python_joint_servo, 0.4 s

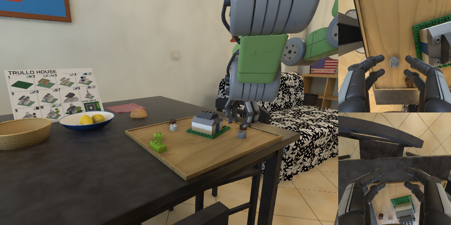R joints 19 -15 76 49 123 143 -75, 476 -338 152, 0 0 -100, -100 2 0, 45, tips 18 -31 147, 18 30 147, -18 30 147, -18 -30 146. L joints -52 -25 56 77 126 139 -4, 298 -76 77, 0 0 -100, 100 -4 0, 45, tips 19 30 146, 18 -31 147, -18 -31 146, -18 30 146. Torso joints 696. Base. Camera -137 541 303, 80 -54 -26, -56 -83 -1
right.servo_j([0.338, -0.263, 1.332, 0.863, 2.151, 2.502, -1.307])
right.gripper.move(0.045)
right.move_thumb(0.018, -0.031, 0.147)
right.move_index(0.018, 0.030, 0.147)
right.move_middle(-0.018, 0.030, 0.147)
right.move_ring(-0.018, -0.030, 0.146)
left.servo_j([-0.902, -0.436, 0.985, 1.347, 2.204, 2.434, -0.074])
left.gripper.move(0.045)
left.move_thumb(0.019, 0.030, 0.146)
left.move_index(0.018, -0.031, 0.147)
left.move_middle(-0.018, -0.031, 0.146)
left.move_ring(-0.018, 0.030, 0.146)
torso.move(0.696)
base.move(0.000, 0.000, 0.000)

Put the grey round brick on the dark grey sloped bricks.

right.move_thumb(0.018, -0.030, 0.147)
left.servo_j([-0.904, -0.420, 0.936, 1.352, 2.239, 2.383, -0.041])
left.move_index(0.018, -0.030, 0.146)
left.move_middle(-0.018, -0.030, 0.146)
